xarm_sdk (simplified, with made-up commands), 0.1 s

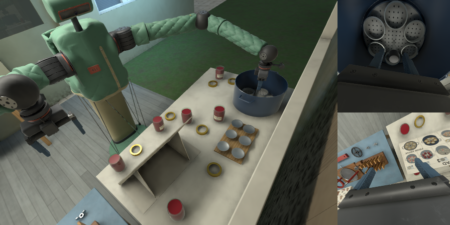R 654 -343 1205, 0 0 -100, 0 100 0, 110. L 837 670 918, 0 0 -100, 40 -92 0, 50. Base. Camera 1180 -261 1621, -60 40 -70, 66 74 -14
right.set_servo_cartesian([654.5, -343.0, 1204.8, -180.0, -0.1, -180.0])
right.set_gripper_position(850)
left.set_servo_cartesian([836.6, 669.9, 918.5, -179.8, 0.0, 23.5])
left.set_gripper_position(388)
base.move(0.0, 0.0, 0.0)

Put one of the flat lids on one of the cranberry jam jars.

right.set_servo_cartesian([654.8, -342.8, 1204.7, -180.0, -0.1, -180.0])
left.set_servo_cartesian([836.7, 669.9, 919.6, -179.8, 0.0, 23.5])
